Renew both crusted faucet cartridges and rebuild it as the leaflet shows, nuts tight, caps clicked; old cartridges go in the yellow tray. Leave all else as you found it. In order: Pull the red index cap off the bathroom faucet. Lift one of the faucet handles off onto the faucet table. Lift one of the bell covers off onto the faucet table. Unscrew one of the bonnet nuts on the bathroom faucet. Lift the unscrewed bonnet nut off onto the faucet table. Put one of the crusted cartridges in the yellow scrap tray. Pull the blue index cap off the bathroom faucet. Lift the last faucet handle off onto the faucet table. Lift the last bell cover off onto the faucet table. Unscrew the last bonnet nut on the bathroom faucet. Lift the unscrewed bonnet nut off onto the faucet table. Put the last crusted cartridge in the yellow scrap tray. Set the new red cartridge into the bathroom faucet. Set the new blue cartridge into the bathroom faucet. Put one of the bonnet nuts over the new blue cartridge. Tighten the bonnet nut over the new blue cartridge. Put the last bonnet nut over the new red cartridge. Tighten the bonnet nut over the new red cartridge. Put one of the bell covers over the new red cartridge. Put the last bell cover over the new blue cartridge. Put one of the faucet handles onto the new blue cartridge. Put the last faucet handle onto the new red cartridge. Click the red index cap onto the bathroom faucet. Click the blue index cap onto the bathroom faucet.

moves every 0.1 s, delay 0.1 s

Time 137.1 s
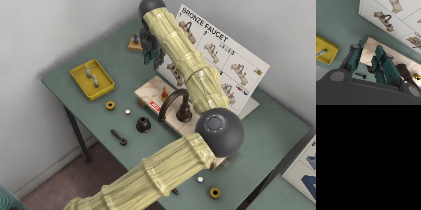C557 R492743463500600499582500442030e533680347

R482513547501490499500e474505543
R482512547501490500500e473506542
R482512547501490500500e471508542
R482512548501490500500e469510541
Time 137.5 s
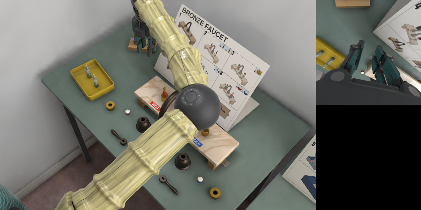C557 R485748484500600499589500455030e522683367

R483513548501491500500e466512541
R483513548501491499500e463513540
R484512548501490499500e460514539
R484512546501490500500e458516539
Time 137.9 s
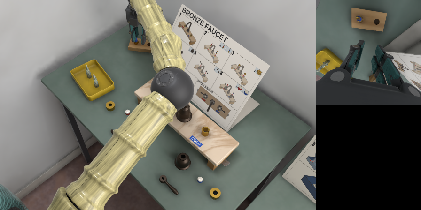C557 R477753507500600498595500470030e502690391

R486512543502492500500e460517533
R490513532502494499500e468515525
R494512519501496499500
R497507509
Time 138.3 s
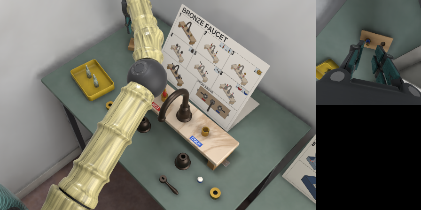C557 R473758521500600499598500479030e489696401

hold
R500501500
hold
R500502500
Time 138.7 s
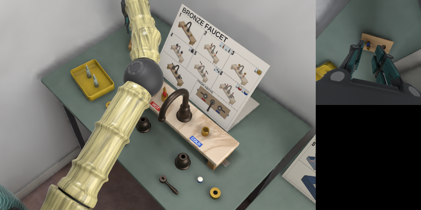C557 R472759522500600499598500480030e487698403

R500509500501499500500
R500518500
R500526500500499500500
R500529500
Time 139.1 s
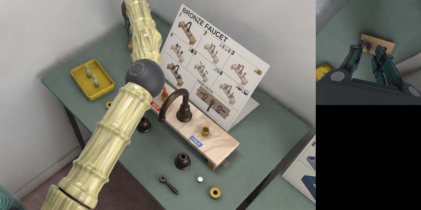C557 R472764522500600500598500481030e488699403

R499524500
R500515499e503507500
R500506500e503506499
Re501501499
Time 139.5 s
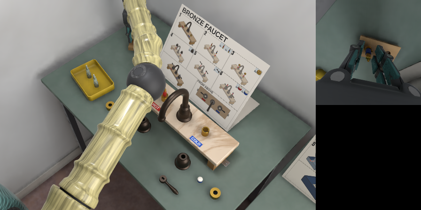C557 R473773522500600500598500481030e489704403

hold
hold
R499501499500500500470
hold
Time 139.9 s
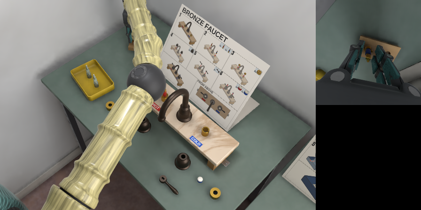C557 R472773522500600500598500481029e489704403

R500501500
hold
R500500500
R500493500
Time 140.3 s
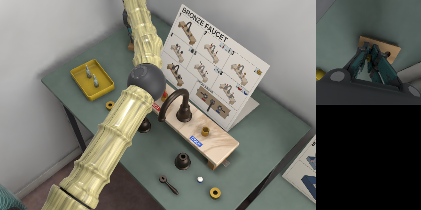C557 R473773522500600500598500481008e489704403

R499485499
R499478493
R500477485500501500500
R502482470500503500500e530481476
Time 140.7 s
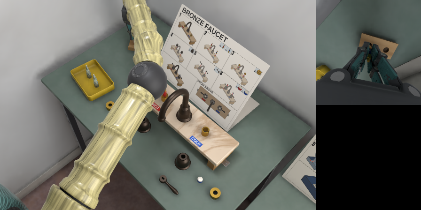C557 R472765519500600500598500481008e491698400

R502489456500504500500e542482466
R502492448499504501500e543480461
R501492446499505501500e540482460
R501492445499505501500e537484459
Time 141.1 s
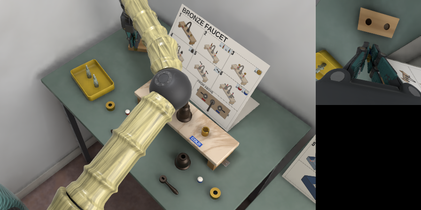C557 R473761501501600501597500475008e505692388

R501492445499505501500e534486459
R502492445499505501500e531488460
R501492445498505500500e528489460
R501493445498505500500e526491459
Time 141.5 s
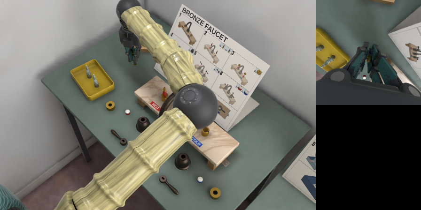C557 R473757477500600501595500468008e521686370

R501493445499505501500e525492458
R502493444499505501500e524494457
R502493444499505500500e522496457
R501496445498505500500e520499458
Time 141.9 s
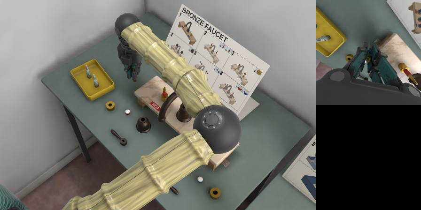C557 R474754453500600501592500461008e532683351

R501497445498504501500e519501458
R502498445499505501500e518503456
R502498444499505500500e517506456
R501498444499505500500e515508456
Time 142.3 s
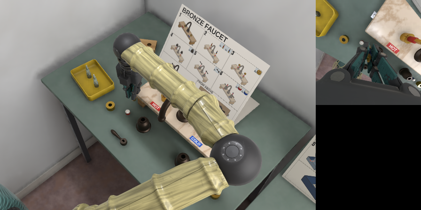C557 R474752429500600501589501454008e541683332

R501497445499505500500e514510455
R502497445498505500500e513512455
R502498445498505500500e512515455
R505498445499505500500e511520451
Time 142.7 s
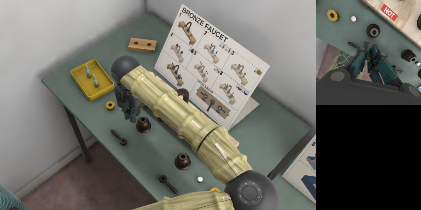C557 R475750404500600501585500448008e547689311

R509498446499505500500
R519497450499505500500
R530498455498505500500
R540498464498505500500
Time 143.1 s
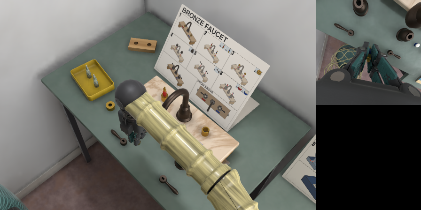C557 R481749382500600501581501442008e551700288

R547498475499505500500
R552497489499505500500
R554497501499505499500
R552497515499505499500
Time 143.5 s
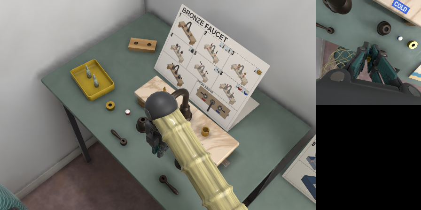C557 R501748373499600500577501436008e551717268

R549497525499505499500
R545497533500505498500
R542497536500505498500
R541496536501505499500
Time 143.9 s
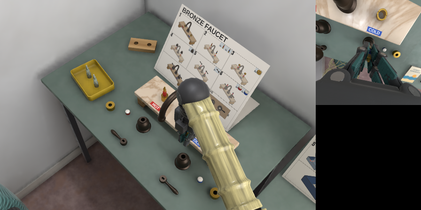C557 R522747384499600499572500430008e552715269

R538498533501504499500
R528503524501503499500e501492516
R517507516501502499500
R507506508
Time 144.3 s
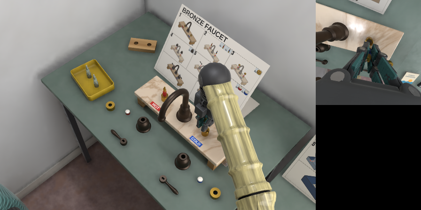C557 R536747395499600499568500426008e552709278

hold
hold
R500500500
hold
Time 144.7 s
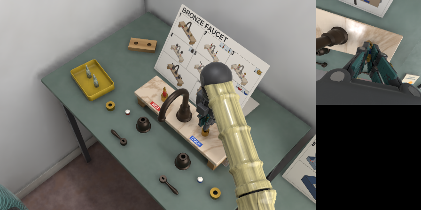C557 R537748397500600500568500426008e552709279

hold
R499501500
R499502500
R500503500
R500504500499499500500
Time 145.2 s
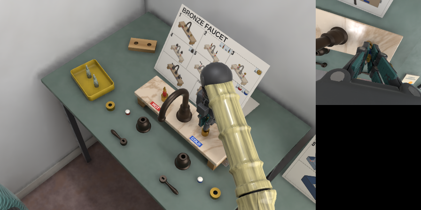C557 R537748397500600500568500426008e552709279

R499505500
R499506501500500500500
R499505500
R499505500
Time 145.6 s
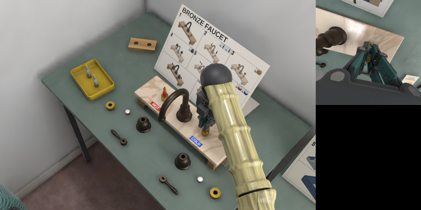C557 R538750397500600499568500427008e552709279

R499505500
R499505500
R499505500
R499506500
